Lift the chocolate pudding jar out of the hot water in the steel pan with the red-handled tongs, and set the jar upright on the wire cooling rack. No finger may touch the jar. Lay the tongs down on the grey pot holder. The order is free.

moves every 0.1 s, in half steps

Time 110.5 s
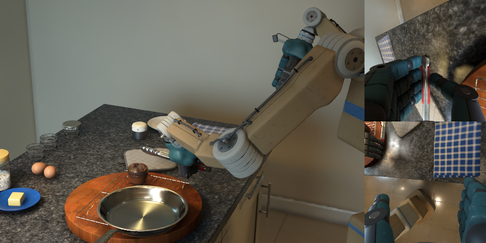C521 R600660754462591482528530591157t500404681i543593684m514593684r486593684l457593684e675633708 L516709687530574560460567437012t500520679i543483682m514483682r486483682l457483682e542648578

L452500579493514505500
L456504576489512508500
L461504571484508513500
L474506553479504518500
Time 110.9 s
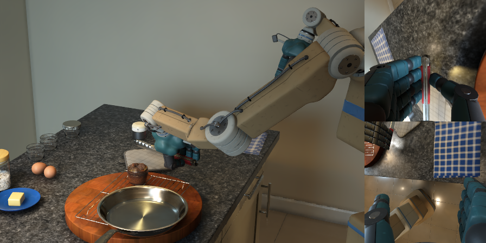C521 R600660754462591482528530591157t500404681i543593684m514593684r486593684l457593684e675634708 L506711704533580551452561437012t500520679i543483682m514483682r486483682l457483682e539646607

L487506535475500520500
L493508521473496521500
L493506519475496522500
L495506519475498522500
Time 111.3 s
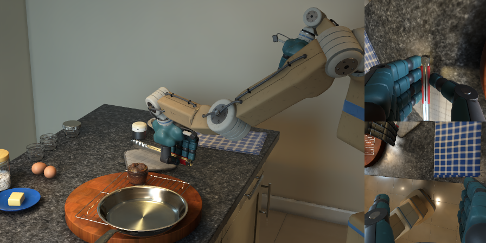C521 R600660754462591482528530591157t500404681i543593684m514593684r486593684l457593684e675634708 L503714710522591534445540427012t500520679i543483682m514483682r486483682l457483682e541643622

L495508521475498522500
L496508523475496520500
L497508521477496520500
L498502514483498517500
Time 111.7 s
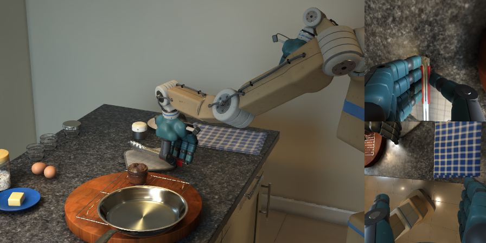C521 R600660754462591482528530591157t500404681i543593684m514593684r486593684l457593684e675634708 L501717715508598517442518420012t500520679i543483682m514483682r486483682l457483682e546639637

L501500508488500512500
L502496502493500507500
hold
hold
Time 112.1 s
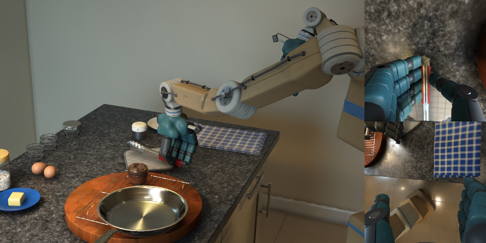C521 R600660754462591482528530591157t500404681i543593684m514593684r486593684l457593684e675634708 L501718717503599510442510419012t500520679i543483682m514483682r486483682l457483682e548636643

hold
L505496495502504502500
L505498495502508502500
L505502495500510502500
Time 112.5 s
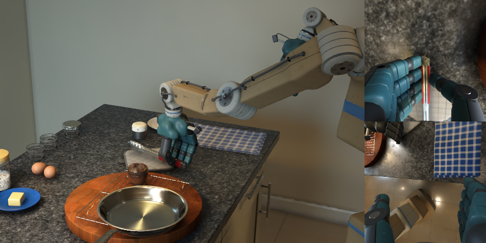C521 R600660754462591482528530591157t500404681i543593684m514593684r486593684l457593684e675634708 L500719717503599510439510421012t500520679i543483682m514483682r486483682l457483682e548636643

L507502495500512500500
L507500495500512500500
L505498495502510502500
L505498495502508502500
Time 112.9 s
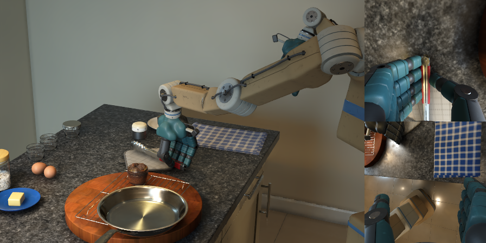C521 R600660754462591482528530591157t500404681i543593684m514593684r486593684l457593684e675634708 L500720717504599510433510427012t500520679i543483682m514483682r486483682l457483682e548634645

L507500493
L509498494500502500500
hold
L509492492500500500500
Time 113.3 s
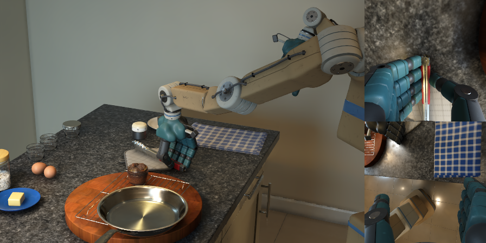C521 R600660754462591482528530591157t500404681i543593684m514593684r486593684l457593684e675634708 L500721717504599510431510428012t500520679i543483682m514483682r486483682l457483682e548633646

hold
hold
hold
hold
hold
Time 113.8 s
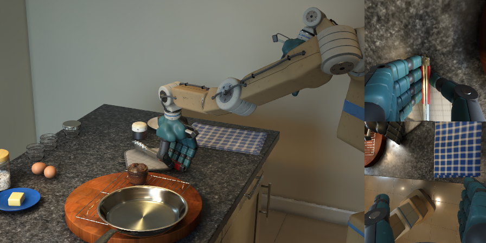C521 R600660754462591482528530591157t500404681i543593684m514593684r486593684l457593684e675634708 L500721717504599510431510428012t500520679i543483682m514483682r486483682l457483682e548634645

Lt500488496i500507498m500507498r500507498l500507498
L509494492t500497499i500502499m500502499r500502499l500502499
L509496492t500501500i500499500m500499500r500499500l500499500
L509496492498498500500t500501500i500498500m500498500r500498500l500498500
L507498493498496500500t500502500i500498500m500498500r500498500l500498500
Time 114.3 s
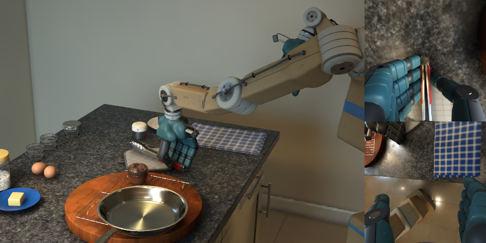C521 R600660754462591482528530591157t500404681i543593684m514593684r486593684l457593684e675634708 L500721717504599510432510428018t500523679i543480683m514480683r486480683l457479683e548634646

L507500491500496498500t500502499i500499499m500499499r500499499l500499499
Lt500507500i500494499m500494499r500494499l500494499
L506500489500496500500t500516501i500488500m500488500r500488500l500488500
Lt500522502i500486500m500484500r500484500l500484500
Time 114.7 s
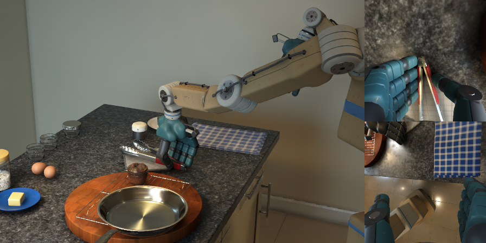C521 R600660754462591482528530591157t500404681i543593684m514593684r486593684l457593684e675634708 L500721718504599510433510426028t500527678i543473683m514473683r486473683l457473683e548633647

Lt500523501i500489500r500484499l500484499
Lt500522501i500495500m500494500r500493500l500493500
Lt500519501m500499500r500499500l500499500
hold
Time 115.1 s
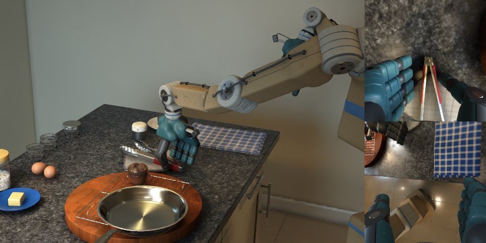C521 R600660754462591482528530591157t500404681i543593684m514593684r486593684l457593684e675634708 L500721717503599510434509426058t500545679i543461683m514461683r486461683l457461683e548633647

Lt500505501
Lt500494501
Lt500490500
Lt500489500
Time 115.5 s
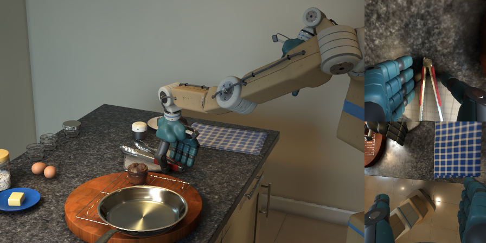C521 R600660754462591482528530591157t500404681i543593684m514593684r486593684l457593684e675634708 L500722717504599510434510426058t500546680i543463683m514463683r486463683l457463683e548633647

Lt500490500
Lt500495500
Lt500498500
hold
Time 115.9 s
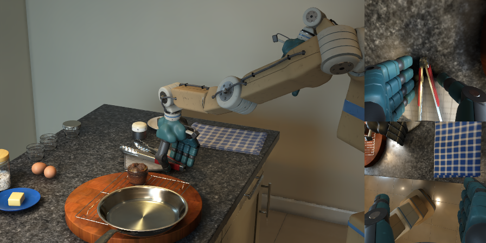C521 R600660754462591482528530591157t500404681i543593684m514593684r486593684l457593684e675634708 L500722717504599510434510426052t500540680i543463683m514463683r486463683l457463683e548633647

L509482492t500506500i500495500m500495500r500495500l500495500
L511466490t500513500i500489500m500489500r500489500l500489500
L512452488t500514500i500487500m500487500r500487500l500487500
L515442483502500502500
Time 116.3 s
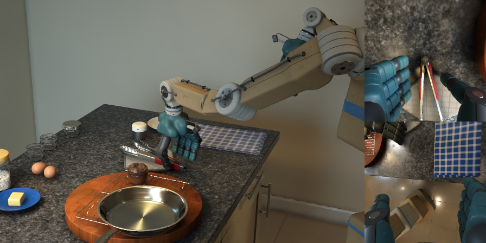C521 R600660754462591482528530591157t500404681i543593684m514593684r486593684l457593684e675634708 L501716716503599510434510426071t500549680i543452683m514452683r486452683l457452683e548637642

L521440478505500503500
L528444471507500507500
L533448466510500511500
L538446461514500512500
